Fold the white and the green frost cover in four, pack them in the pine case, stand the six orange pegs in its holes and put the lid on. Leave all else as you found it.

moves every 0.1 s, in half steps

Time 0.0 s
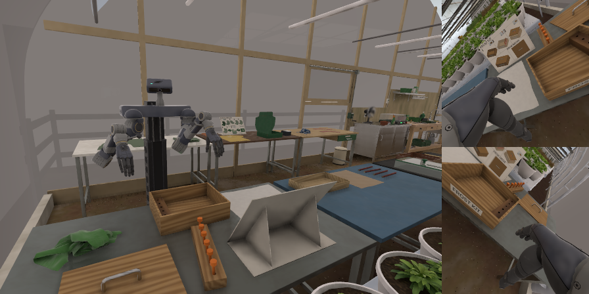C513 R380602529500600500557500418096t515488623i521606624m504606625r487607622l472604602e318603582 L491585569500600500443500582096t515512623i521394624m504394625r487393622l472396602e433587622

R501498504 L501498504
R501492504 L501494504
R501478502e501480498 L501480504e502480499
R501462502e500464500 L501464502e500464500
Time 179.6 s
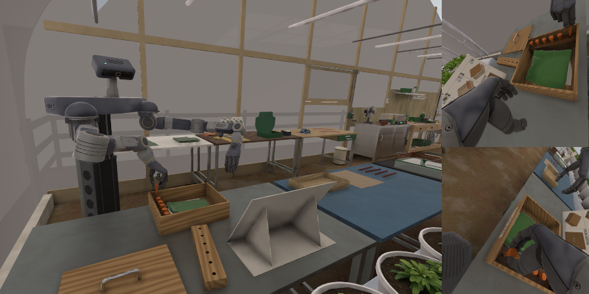C513 R423614510484598492589517542014t515530624i524560625m506559625r490542556l478542551e394545426 L517598536499600500531500595058t515490624i521417625m504416625r487416622l472415609e465549602

R490502503
R492506502
R496510499
R498514499
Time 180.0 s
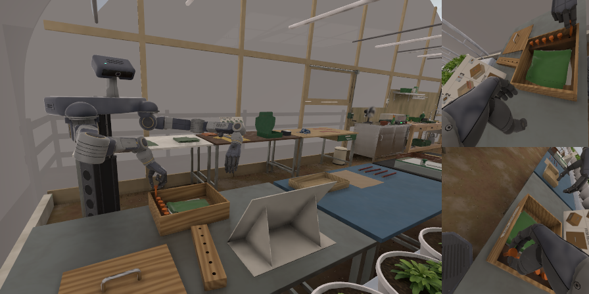C513 R422616510484598492589518542014t515530624i524560625m506559625r490542556l478542551e394546427 L517598536499600500531500595058t515490624i521417625m504416625r487416622l472415609e465549602

R498516501
R498522501
R498530499
R501532496m500495499r500501500e498514501
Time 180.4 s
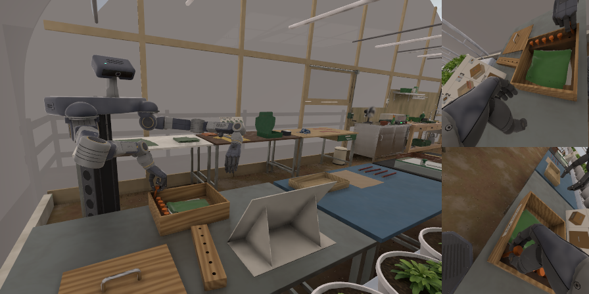C513 R422621510484598492589518542003t515537622i523555624m506555623r490542556l478542551e394550427 L517598536499600500531500595058t515490624i521417625m504416625r487416622l472415609e465549602

R501528496i500497499m500497499
R499522496t501505499
R498516499m500496498
R496510499i499496499
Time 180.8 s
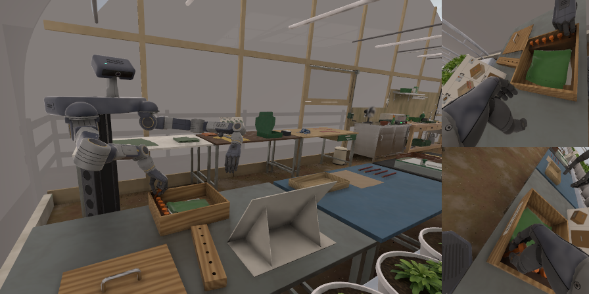C513 R423625510485598492589517542001t515539622i523555624m506555623r490543556l478542551e393552427 L517598536499600500531500595058t515490624i521417625m504416625r487416622l472415609e465549602

hold
hold
R495494497499500498500
R497488497499500496500
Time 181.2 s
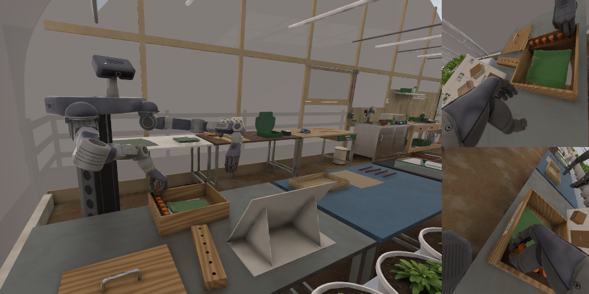C513 R423624510485599492589517542002t516538622i523555624m506555623r490543556l478542551e393552427 L517598536499600500531500595058t515490624i521417625m504416625r487416622l472415609e465549602

R497490497495500489500m500497499
R498494499491498484500t501508498i499495499m500496499
R497498503490498478500
R499500502488498474500
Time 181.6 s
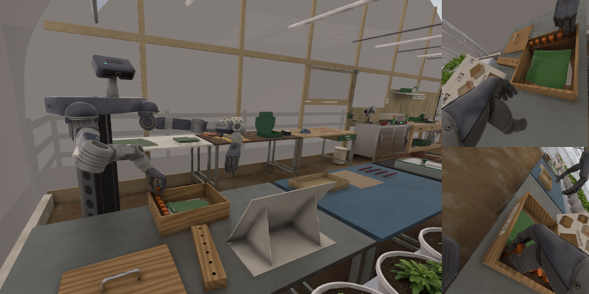C513 R423624509499599485590507542001t516538623i523554625m506554624r490543556l478542551e394554428 L517598536499600500531500595058t515490624i521417625m504416625r487416622l472415609e465549602

R498498501491498477500i499495498e510516514
R498498499494500485500
R496500501496500493500
hold
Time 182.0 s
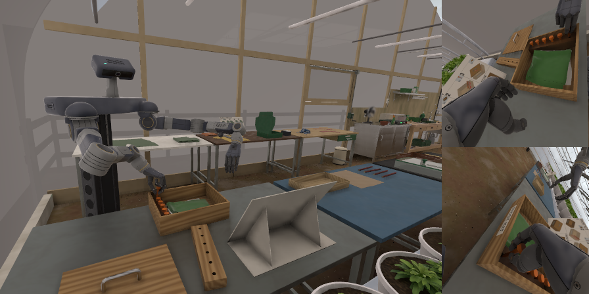C513 R424623509508598481590500543001t516538623i523554625m506554624r490543556l478542551e396557430 L517598536499600500531500595058t515490624i521417625m504416625r487416622l472415609e465549602

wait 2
R498500501
R499500502
R499504502
R496506501
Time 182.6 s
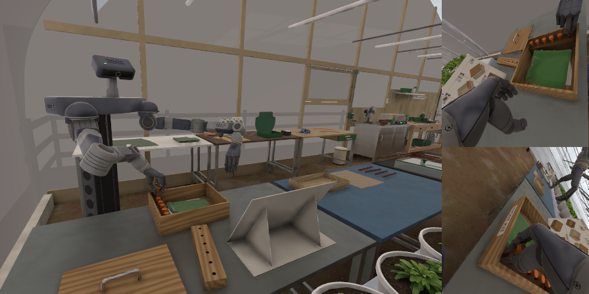C513 R424624509508598481590501543001t516538623i523554625m506554624r490543556l478542551e397557431 L517598536499600500531500595058t515490624i521417625m504416625r487416622l472415609e465549602

R496506499
R496508499
R496510499
R496508499
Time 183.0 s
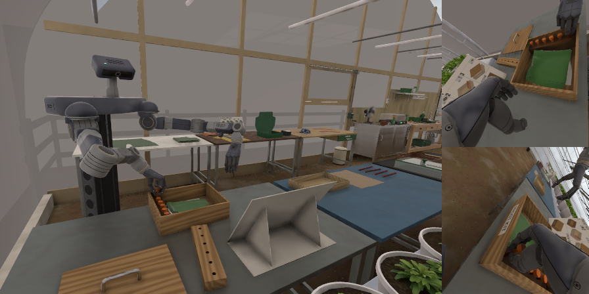C513 R423626509508598481590501543001t516538623i523554625m506554624r490543556l478542551e396559431 L517598536499600500531500595058t515490624i521417625m504416625r487416622l472415609e465549602

R496504499
hold
hold
Rt500506498i499496498m500498499
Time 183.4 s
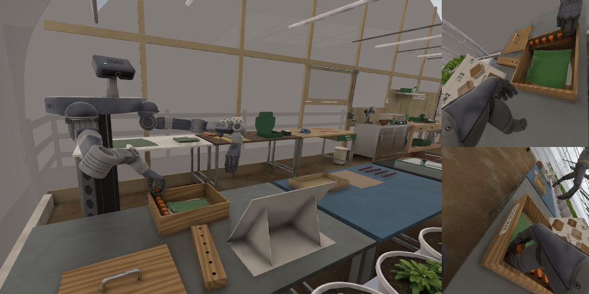C513 R423627509508598481590501543001t516538623i523554625m506554624r490543556l478542551e396559431 L517598536499600500531500595058t515490624i521417625m504416625r487416622l472415609e465549602

Rt500502500i500499500m500499500
R498498501t500499500i500501500m500501500
Rt500498500i500502500m500502500
Rt500497500i500503500m500504500
